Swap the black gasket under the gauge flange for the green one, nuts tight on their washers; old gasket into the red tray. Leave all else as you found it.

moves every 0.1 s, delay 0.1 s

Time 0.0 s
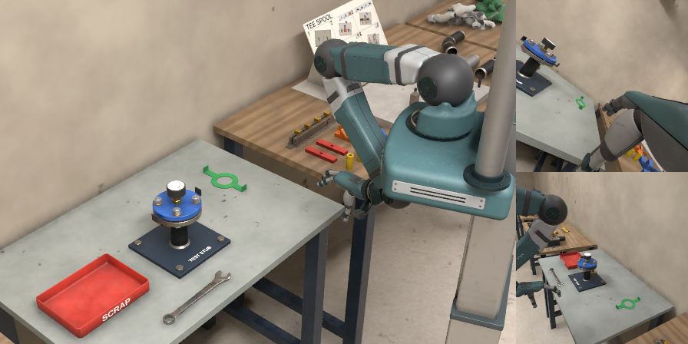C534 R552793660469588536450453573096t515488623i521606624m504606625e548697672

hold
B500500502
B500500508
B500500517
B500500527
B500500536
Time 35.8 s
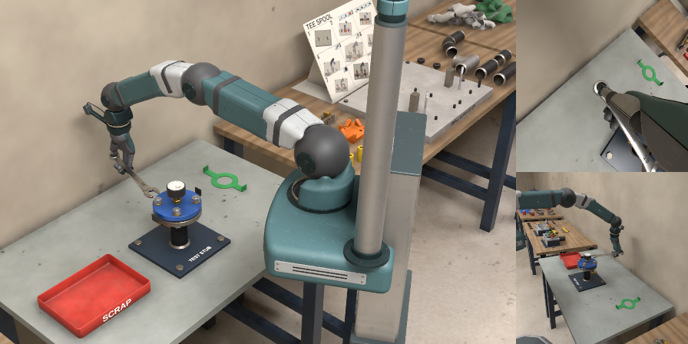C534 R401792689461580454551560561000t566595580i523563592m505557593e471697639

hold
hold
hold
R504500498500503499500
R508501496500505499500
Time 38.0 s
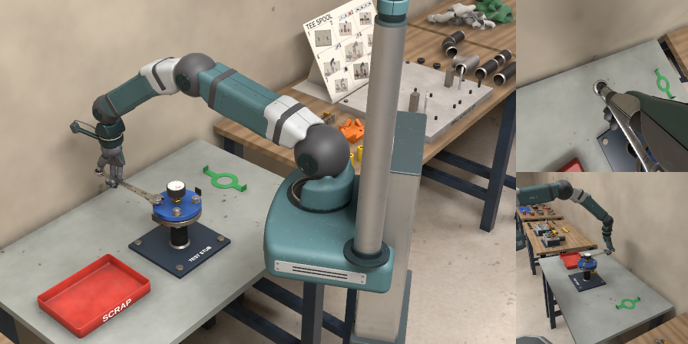C534 R400793670481580443525560576000t567595579i523563592m505557593e467688632

R499499462500472500500
R503500463500473500500
R505500470500478499500
R505499478500484499500
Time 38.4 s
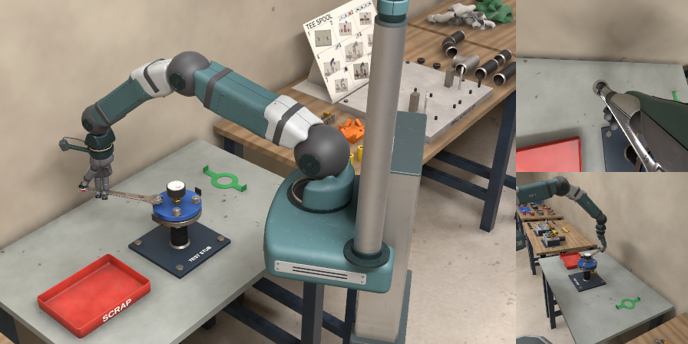C534 R399793656504580440494560580000t567594580i523563592m505557593e465684626

R504499488500491500500
hold
hold
hold
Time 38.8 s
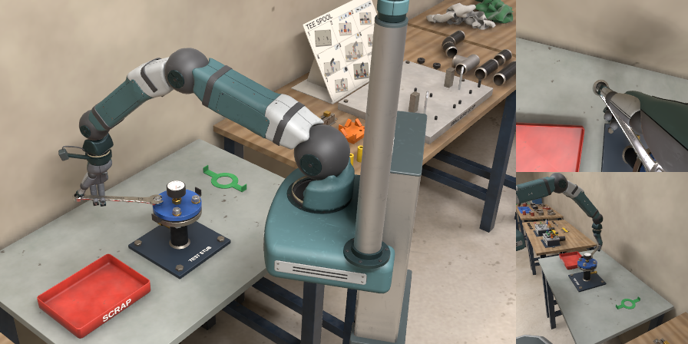C534 R400793650514580442482560578000t567594580i523563592m505557593e464681623

R495500498
R488500496
R482498495
R483496494
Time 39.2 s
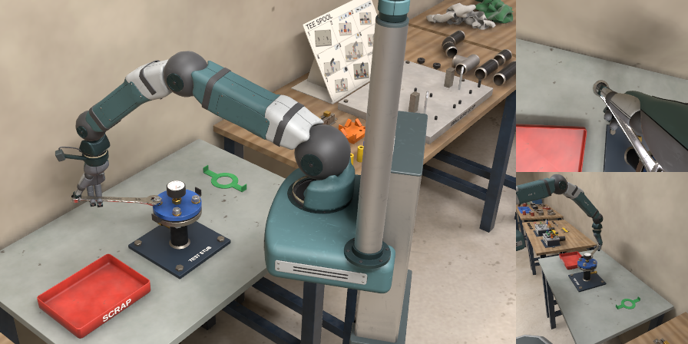C534 R397793649514580441482560578000t566594580i523563592m505557593e463683623

R494487490500499500500
R509479483500498500500
R524482474500497500500
R533494468500496500500
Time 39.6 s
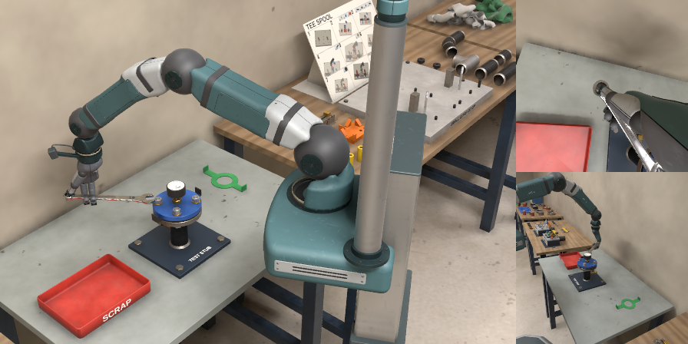C534 R397787643514580442481560578000t566594580i523563592m505557593e463680620

R529505473500496499500
R520508482500497499500
R510506491
hold
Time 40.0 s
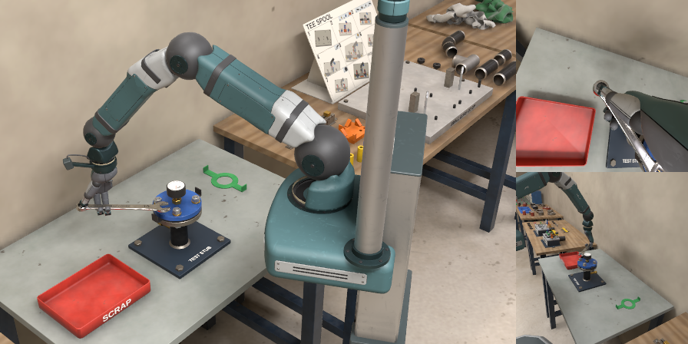C534 R407789633517580442477560576000t566594580i523563592m505557593e466669616

hold
hold
R500500501
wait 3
R504506501
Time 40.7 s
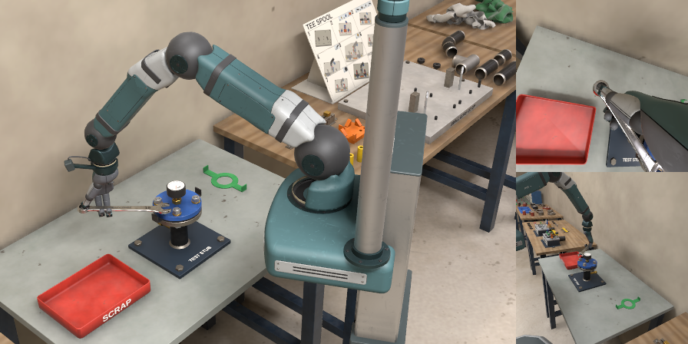C534 R407789633517580442477560576000t566594580i523563592m505557593e466669616

R508511503
R511509504
R512503505
R513500505
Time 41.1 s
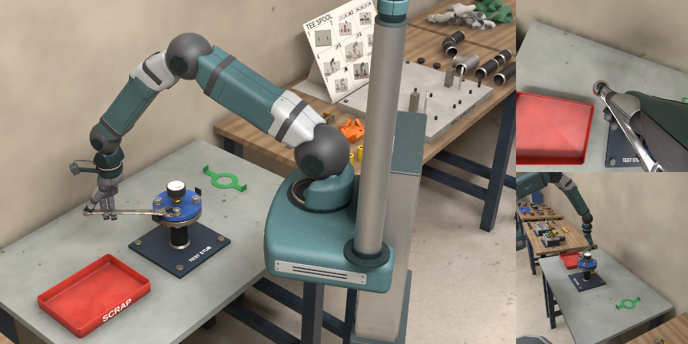C534 R411793634517580442477560576000t566594580i523563592m505557593e466669617

R512500505
R507499503
hold
hold
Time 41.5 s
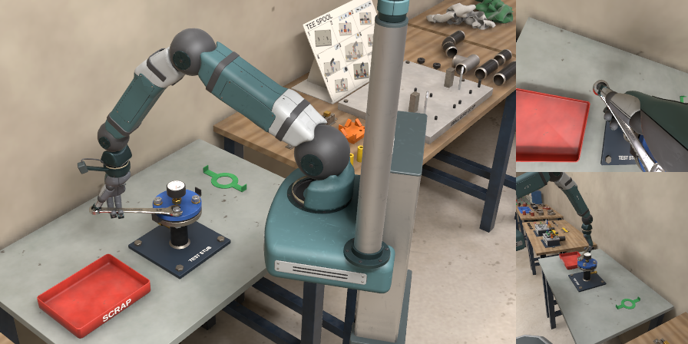C534 R414793636517580442477560576000t567595580i523563592m505557593e468668618

R504499494500495500500
R507500487500489500500
R512500478500482500500
R516500473500477499500
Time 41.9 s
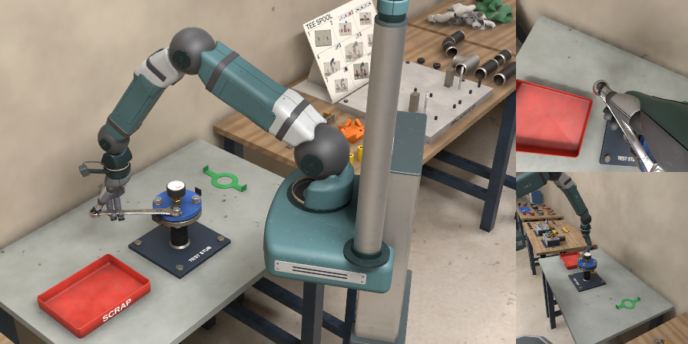C534 R416793633523580445469560574000t567595579i523563592m505557593e468666617

R521499471500474499500
R524499471500473499500
R528499473500472500500
R533501472500471499500
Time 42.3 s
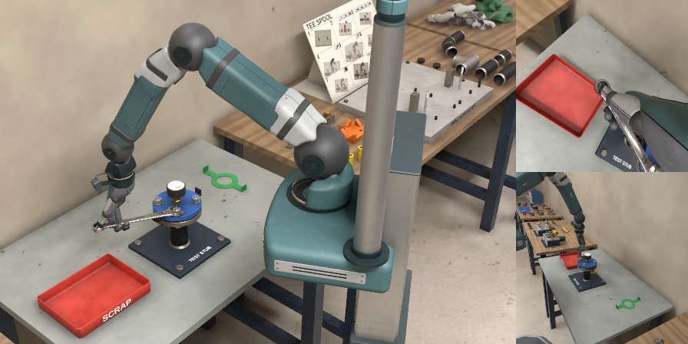C534 R424792623541580456445560558000t566596578i523564592m505557594e469662612

R536500475500471499500
R535500481500472500500
R529500488500477500500
R522500492500483500500
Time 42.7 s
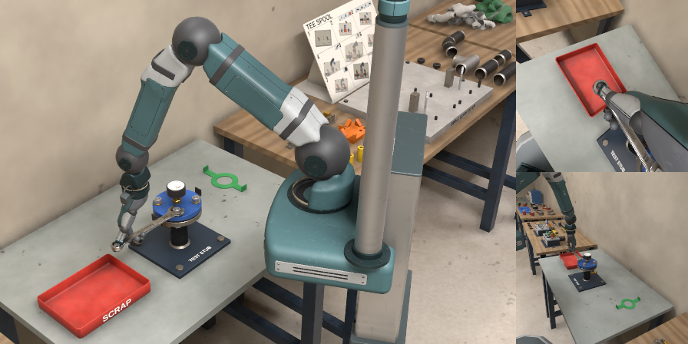C534 R437793614555580476427560532000t567594579i523563592m505557593e471657607

R513500496
R505499499500497500500
hold
hold
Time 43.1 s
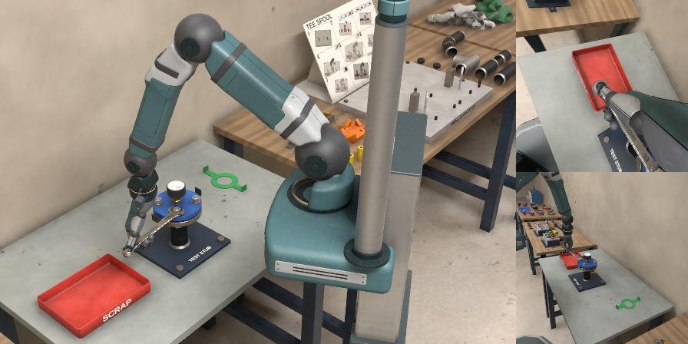C534 R442793613558580482424560524000t567594580i523563592m505557593e472654606

R498500494
R497499487
R495497481
R497494481
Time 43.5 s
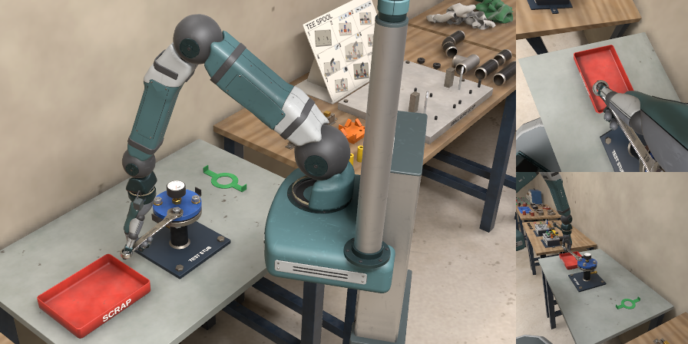C534 R441792609558580482424560524000t567594580i523563592m505557593e472654604

R513492484500496500500
R531491492500493500500
R539493512500493500500
R536496532500495500500
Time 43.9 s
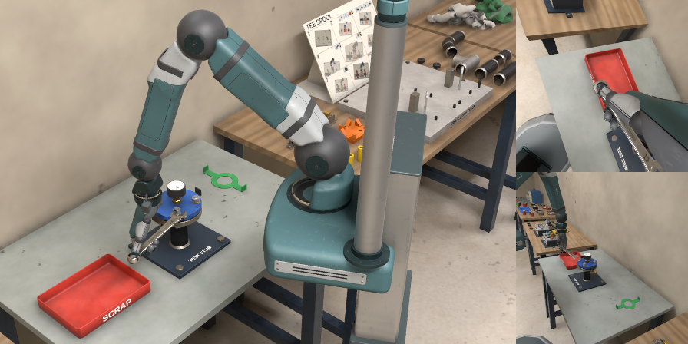C534 R448790604558580486422560519000t567594580i523563592m505557593e474650600

R521499537500498500500
R505500531500501500500
R498500517
hold
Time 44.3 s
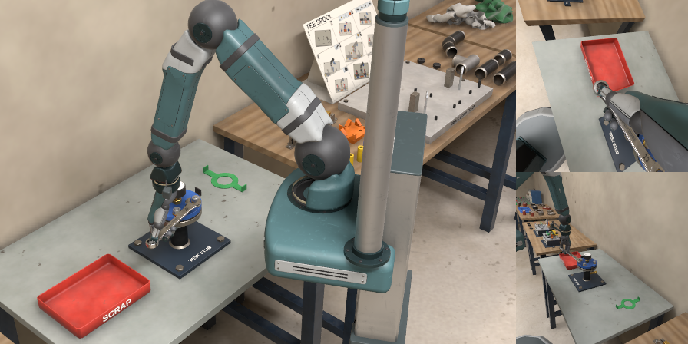C534 R455789618559580486422560518000t567594580i523563592m505557593e479648608

R499499500
hold
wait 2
R500505504
R501510508
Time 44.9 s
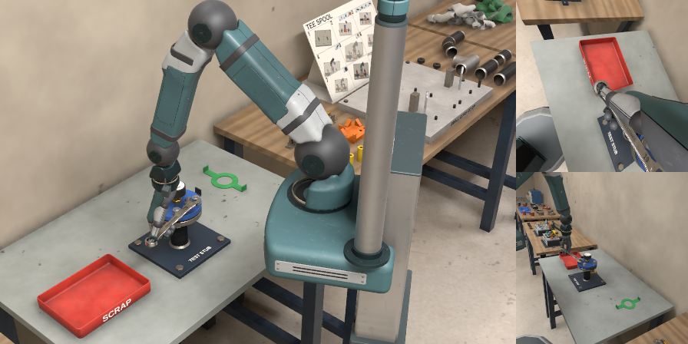C534 R455789618559580486422560518000t567594580i523563592m505557593e479649609

R502509512
R502504514
R502500514
R502500512
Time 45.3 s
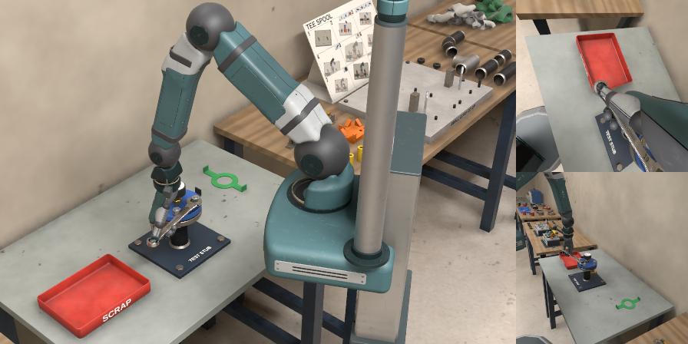C534 R455792622559580486422560518000t567594580i523563592m505557593e478651613

R501500507
hold
hold
hold
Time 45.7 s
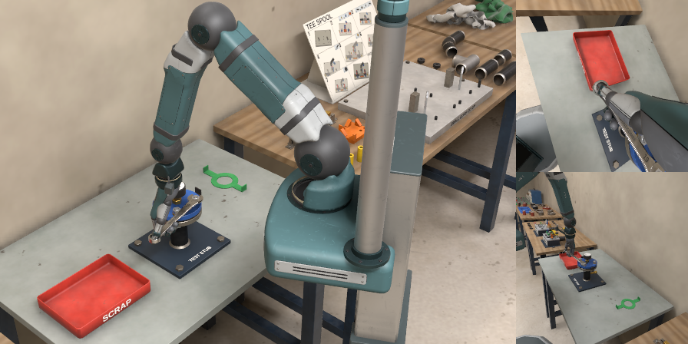C534 R456792625559580486422560518000t567594580i523563592m505557593e478652614

R507499500501494500500
R515499499501488500500
R524499499500482500500
R530500500500477500500
